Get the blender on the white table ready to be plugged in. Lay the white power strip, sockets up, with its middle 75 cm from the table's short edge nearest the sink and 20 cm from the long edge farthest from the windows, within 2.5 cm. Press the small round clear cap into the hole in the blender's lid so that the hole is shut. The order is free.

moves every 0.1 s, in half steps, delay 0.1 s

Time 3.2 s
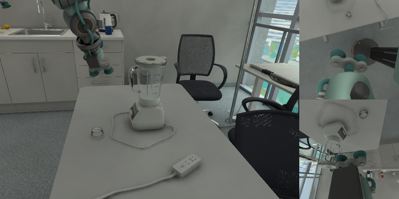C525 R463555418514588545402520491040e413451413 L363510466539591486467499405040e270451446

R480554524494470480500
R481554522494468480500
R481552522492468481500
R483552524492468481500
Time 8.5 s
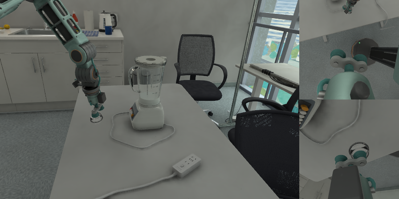C525 R449610452511598519473521406000e408489440 L363510466539591486467499405040e270452446

R506480501509502499500
R511456505512502496500
R517428508514504495500
R520408508515504494500
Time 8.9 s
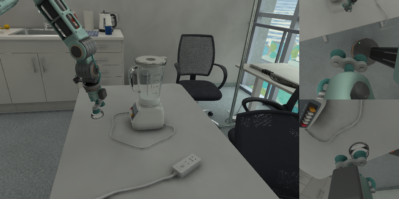C525 R450604452512597522472524407000e408485439 L363510466539591486467499405040e270452446

R523396509515504494500e479424463
R524392510516506491500e474426459
R525392512516506491500e477428455
R525392512517506493500
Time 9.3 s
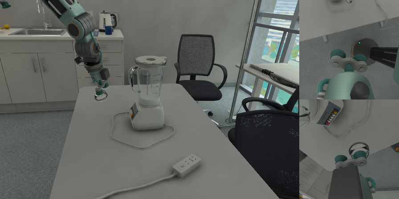C525 R455581454517594528469532410000e404470431 L363510466539591486467499405040e270451446

R527390511517506493500
R526392509514506493500e493428434
R526392509514504493500e497434432
R528392512517504493500e491446438
